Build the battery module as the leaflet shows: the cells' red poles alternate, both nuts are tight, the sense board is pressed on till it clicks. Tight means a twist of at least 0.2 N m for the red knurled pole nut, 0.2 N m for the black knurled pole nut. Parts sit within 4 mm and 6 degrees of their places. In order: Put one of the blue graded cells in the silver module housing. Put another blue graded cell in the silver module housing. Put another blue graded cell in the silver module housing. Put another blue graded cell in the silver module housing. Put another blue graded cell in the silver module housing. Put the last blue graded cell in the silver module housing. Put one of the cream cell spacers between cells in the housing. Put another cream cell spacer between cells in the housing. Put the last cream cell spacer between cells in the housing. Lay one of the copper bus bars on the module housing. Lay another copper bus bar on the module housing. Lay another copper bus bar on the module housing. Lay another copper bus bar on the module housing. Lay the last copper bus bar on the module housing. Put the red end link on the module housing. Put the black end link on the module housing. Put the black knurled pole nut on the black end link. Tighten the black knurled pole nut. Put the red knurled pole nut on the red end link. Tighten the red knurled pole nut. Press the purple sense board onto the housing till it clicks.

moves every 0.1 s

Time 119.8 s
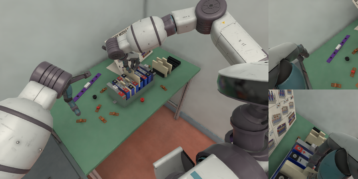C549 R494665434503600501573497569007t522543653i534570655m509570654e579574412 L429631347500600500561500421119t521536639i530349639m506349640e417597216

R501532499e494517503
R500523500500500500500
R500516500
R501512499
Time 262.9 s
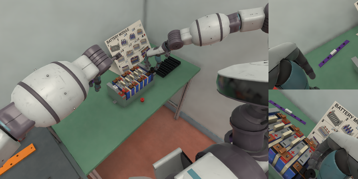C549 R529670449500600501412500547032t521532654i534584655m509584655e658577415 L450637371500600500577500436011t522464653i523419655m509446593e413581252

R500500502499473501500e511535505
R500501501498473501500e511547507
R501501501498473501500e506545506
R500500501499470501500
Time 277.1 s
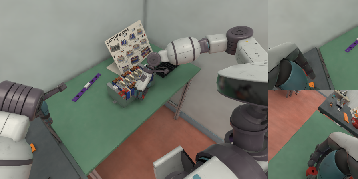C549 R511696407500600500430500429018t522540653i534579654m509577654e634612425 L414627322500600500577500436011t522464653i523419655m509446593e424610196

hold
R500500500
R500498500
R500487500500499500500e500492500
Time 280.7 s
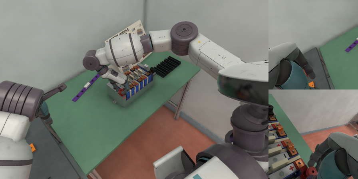C549 R477673399501600502597499475017t522539653i534578654m509576654e555595404 L414627322500600500577500436011t522464653i523419655m509446593e424610196

Re500501500
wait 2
Rt500512496i499494498m500495498
R500501499t500504499i500498499m500498499
R500500499t500499500i500501500m500501500
R500499500
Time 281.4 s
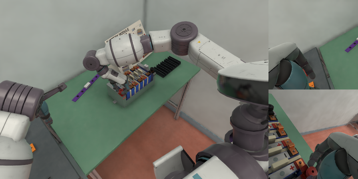C549 R477673399501600502597499475020t522538653i534579654m509577654e555595404 L414627323500600500577500436011t522464653i523419655m509446593e424610196

R501498501499500501500i500501500m500501500
R502497501498500502500t500499500i500501500m500501500
Rt500497500i500503500m500503500
Rt500495500i500504500m500506500
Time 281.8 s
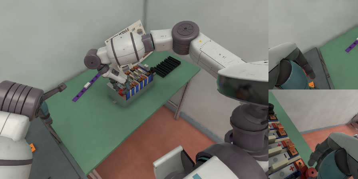C549 R478672399499600500597501475025t521535653i534582654m509579654e557595405 L414627322500600500577500436011t522464653i523419655m509446593e424610196

Rt500495499
Rt500498500
hold
hold
hold
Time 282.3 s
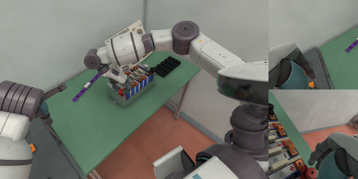C549 R478672399500600500597500475031t521532653i534584654m509584654e557595405 L414627322500600500577500436011t522464653i523419655m509446593e424610196

Rm500500501e502508502
Re504516504
Ri499500500e503518504
R500501501t500504500i499498501m500498500
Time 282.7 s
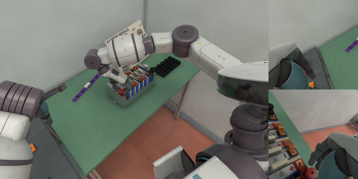C549 R478672399499600500597500475031t521532653i534584654m509584655e558600406 L414627322500600500577500436011t522464653i523419655m509446593e424610196

Rt500506500i500496501m500494500
R500501500i500495500
Rt500505500i500493500m500494500
R500501500500506500500t500499500i500493500m500494500e501499500
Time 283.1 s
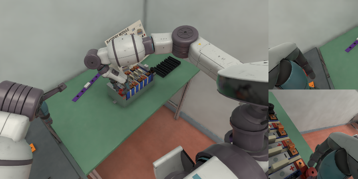C549 R478672399500600500597500474020t521537654i534578655m509577655e558601406 L414627322500600500577500436011t522464653i523419655m509446593e424610196

R500501500500519500500i500499500m500498500
R500501501500534500500t501509498i499496498m500497498e512508507
R500502501499548500500t502519495i498493497m500493496e521511513
R501501501499557500500t503527491i498489496m500490495e533509519
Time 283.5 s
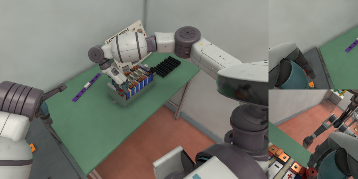C549 R477673399500600501570501429018t521538653i533577655m509576654e562603409 L414627322500600500577500436011t522464653i523419655m509446593e424610196

R502500501499558500500t503525492
R503500500499557501500i499488496
R503500500499558501500
R503500500499560501500m499490496e564500522
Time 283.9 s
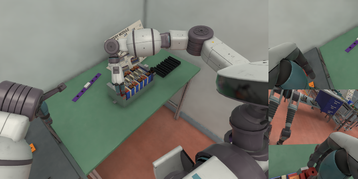C549 R478673399501600501495501400017t520538653i534576654m509576654e580607418 L414627323500600500577500436011t522464653i523419655m509446593e424610196

R502500500499559501500e563491518
R502500500499556502500e558481513
R503500499499550502500
R503500499499544502500t505524493e539471504
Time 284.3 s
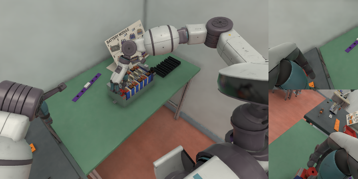C549 R478673400501600501427501432017t520539653i535576654m509576654e602599423 L414627322500600500577500436011t522464653i523419655m509446593e425609196

R502500499499540502500
R502500499500533502500e515458496
R502500498500526501500
R502500498500523501500e498454489
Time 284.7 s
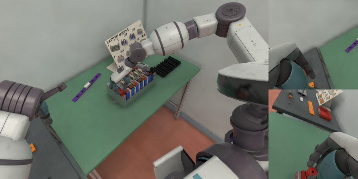C549 R478673400500600500405500470017t520539653i535577654m509576654e608583422 L414627323500600500577500436011t522464653i523419655m509446593e424609196

R502501498500522500500t505523492i497488496m499489495
R501500498500521500500
R502500498500521500500
R502500498500520500500e483460481
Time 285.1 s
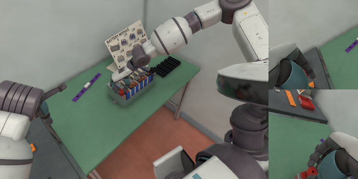C549 R478672400499600500400499500017t521540653i534578655m508576654e603564415 L414627323500600500577500436011t522464653i523419655m509446593e424610196

R502501498501520499500e492484492
R501501498501520499500e502508504
R501501498501520500500e507523511
R501500498500520500500e508529513
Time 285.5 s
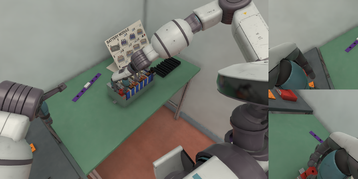C549 R478673399500600500404500529017t522540653i534578655m508576654e603564415 L414627323500600500577500436011t522464653i523419655m509446593e424610196

R500500498500523500500e505533513
R500500498501531499500i498485496e493527508
R500500498501538499500
R499500498501545499500e463503493
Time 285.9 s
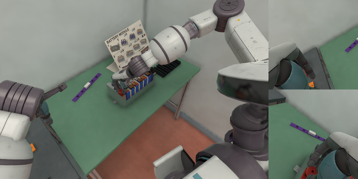C549 R478673399500600499427500569016t523540653i535578655m508576654e601575418 L414627323500600500577500436011t522464653i523419655m509446593e424610196

R499501498501553499500e451496487
R498501499501558499500e441498482
R498501500501561498500e439504480
R498500500501561498500
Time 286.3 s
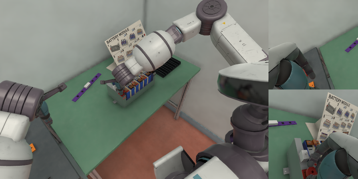C549 R478673399498600499502501600016t522539653i535577655m508575654e580575412 L414627322500600500577500436011t522464653i523419655m509446593e424609196

R498501500501561497500e444510477
R498501501501561497500e450510477
R498500501501561497500m500492497e458517481
R498500502501555498500e471518487
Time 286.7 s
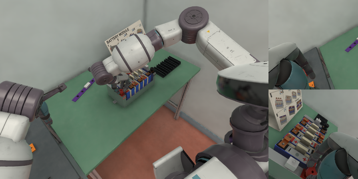C549 R478673399499600500577501564016t522539653i535577655m508575654e562581405 L414627322500600500577500436011t522464653i523419655m509446593e424610196

R499500502500539498500e480505488
R500501501500524498500e482487484
R500501501500518499500e478459470
R500500502500516499500e475451462
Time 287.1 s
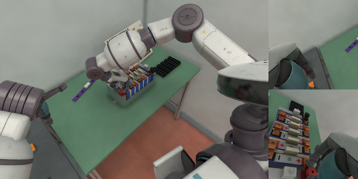C549 R477673399500600500595501532016t522539653i535576655m509574654e553575397 L415627323500600500577500436011t522464653i523419655m509446593e424610196

R500500502501510500500e483466472
R501500502500504500500
hold
hold
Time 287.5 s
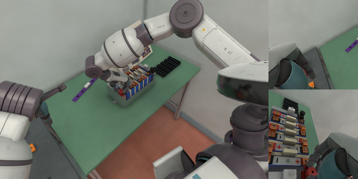C549 R477673399500600499597501526016t522539653i535576655m509574654e549567391 L414627322500600500577500436011t522464653i523419655m509446593e424610196

Rt502518495i497490497m500494498
R500499502t501506498i499497499m500498499
Rt501500500i500501500m500501500
R500498502500498500500t501500500
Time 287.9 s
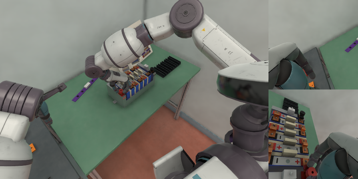C549 R477672399500600499596500526020t522537653i535578655m508575654e549567391 L414627322500600500577500436011t522464653i523419655m509446593e424610196

R500497501500486500500t501500500i500501500m500501500e508506510
R500496500500472500500i500501500m500501500e520514522
R501495500500459501500t500498500i500503500m500503500e528515528
R501494500500450501500t499494500i500506500m500508500e533504525
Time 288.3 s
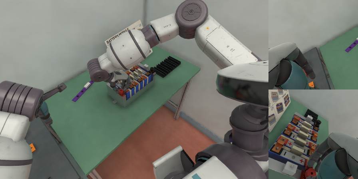C549 R477671399500600499576501565023t522535653i535580655m508578654e556571398 L414627323500600500577500436011t522464653i523419655m509446593e424610196

R501495500500445501500t499496500
R501499498500443501500i499503500m500504500
R501500498500443501500
R501500498500443501500e552503526
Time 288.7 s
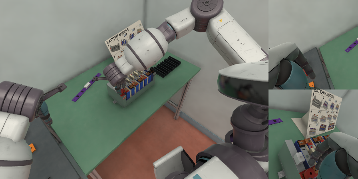C549 R477670399501600500505500600031t522532653i534584655m508584654e571567405 L414627322500600500577500436011t522464653i523419655m509446593e425609196

R502500500500443502500
R503501501499443502500e560507524
R502499500499444502500e558504519
R502500499499446502500e552506515
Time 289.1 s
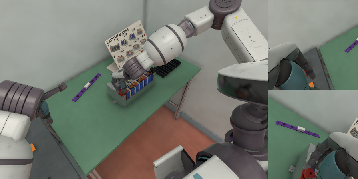C549 R478670399501600501432500573031t522532653i534584655m508584654e593570415 L415627323500600500577500436011t522464653i523419655m509446593e424610196

R502500499499453502500
R501500501498461501500
R500501501498466501500e519500503
R500501501498469501500
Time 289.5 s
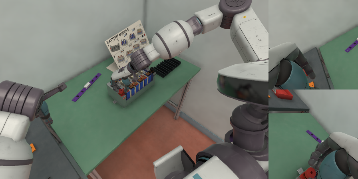C549 R478670399501600502403500526031t522532653i534584655m508584654e605571418 L414627323500600500577500436011t522464653i523419655m509446593e424610196

R500500501498471501500
R499499501499474501500
R499499502499475501500e513536512
R499500501499474501500e514555516
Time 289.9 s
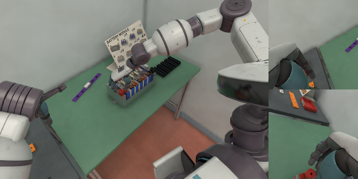C549 R478670399500600502401500488031t522532653i534584655m508584654e609576420 L414627322500600500577500436011t522464653i523419655m509446593e424610196

R500502502498472500500
R499500501499470500500
R499500500499470500500
R499500499499467500500e485536502
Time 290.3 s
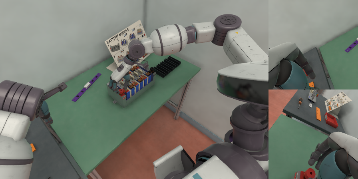C549 R478670399499600501415500448032t522532653i534584655m508584654e611597424 L414627323500600500577500436011t522464653i523419655m509446593e424610196

R499501500499462499500
R499501500500456499500e464527496
R499501500500451499500
R498500499500446499500e444513487
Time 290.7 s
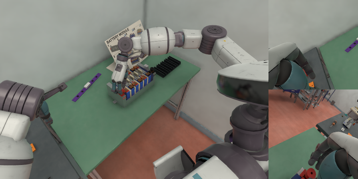C549 R479670400498600501464500407032t522532653i534584655m508584654e598609423 L414627323500600500577500436011t522464653i523419655m509446593e424610196

R498500499500444498500
R497499498500443498500e437499479
R498502499501443498500
R497501499501443498500e445492476
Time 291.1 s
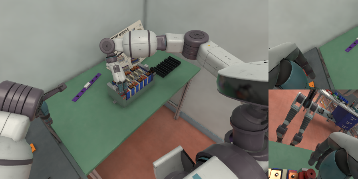C549 R478670400497600499543500410032t522532653i534584655m508584654e575611416 L414627322500600500577500436011t522464653i523419655m509446593e424610196

R498502499502443498500e451478476
R498503499502444498500e459462476
R499503499502452499500e470464481
R500503499502462499500
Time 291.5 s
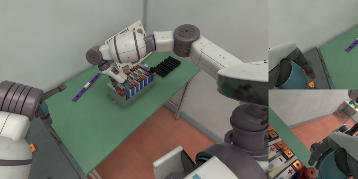C549 R477672399498600498592501461032t522532653i534584655m508584654e560600407 L414627322500600500577500436011t522464653i523419655m509446593e424609196

R501502500502477499500
hold
hold
hold
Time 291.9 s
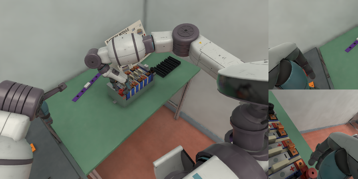C549 R478672399499600499597501474032t522532653i534584655m508584654e558598406 L414627323500600500577500436011t522464653i523419655m509446593e424610196

R499500499t500503500i500497500m501499500
Rt500506500i500493500m501495500
R500501500m500495500
R500502500500502499500t500505500i500493499m500495500
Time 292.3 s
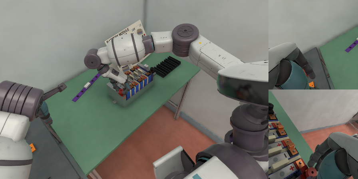C549 R477672399499600500597501474021t522537653i534578655m509580654e557598406 L414627322500600500577500436011t522464653i523419655m509446593e424610196

R500502500500514499500t499500500i500493499m500495500e502503501
R500501500500529500500i500499500m500495500
R501501501500544500500m500498500e518507511
R501501501500555500500t502511497i499495498m500497498
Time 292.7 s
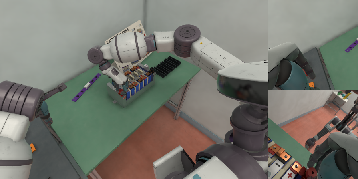C549 R478672399500600501574501433020t521536654i534577655m509577655e561601408 L414627322500600500577500436011t522464653i523419655m509446593e424610196

R501501501499560500500t503520495i498490497m499493497e541507522
R502501500499561501500t503525492i498487496m499489495
R502500500499561501500m499490496e559499525
R502500500499561502500t504524492i498488496e564493523
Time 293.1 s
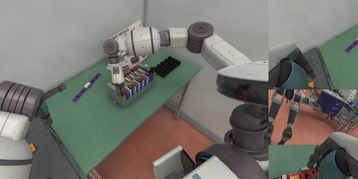C549 R478673399501600501497501400016t520539653i534575655m509576654e579602417 L414627323500600500577500436011t522464653i523419655m509446593e424610196

R502500500499560502500e565487519
R502500500499559502500e559479513
R501500499499553502500
R502500499499546502500e536462501
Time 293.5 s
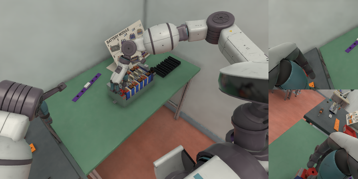C549 R478673399501600501427501432016t520539653i534575655m508576654e601593422 L414627323500600500577500436011t522464653i523419655m509446593e425609196

R502500499499542502500
R501500499500535501500e508447489
R501500499500528501500
R501500499500524501500e485440477
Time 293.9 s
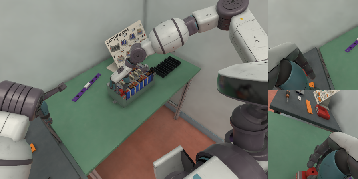C549 R478673399500600499404500474015t520540653i534575655m508576654e604573418 L414627322500600500577500436011t522464653i523419655m509446593e424610196

R501500498501523501500
R501500499501522500500
R501500499501517499500e460439455
R502500499501511499500
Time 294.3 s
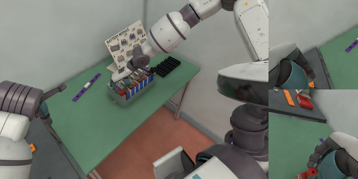C549 R478673399499600500400499501015t520540653i534575655m508576654e591547403 L414627322500600500577500436011t522464653i523419655m509446593e424609196

R502500500500508500500e475471471
R503500500500507499500e485483482
R503500499501506499500t505522493i497487495e493492491
R502501499501506499500e501500500
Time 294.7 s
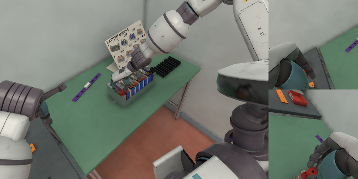C549 R478673399499600500401499511015t521541653i534576655m508577654e585539396 L414627323500600500577500436011t522464653i523419655m509446593e424609196

R502501498500506500500
R502500499500506500500
R502500499500506500500
R501500499501506499500
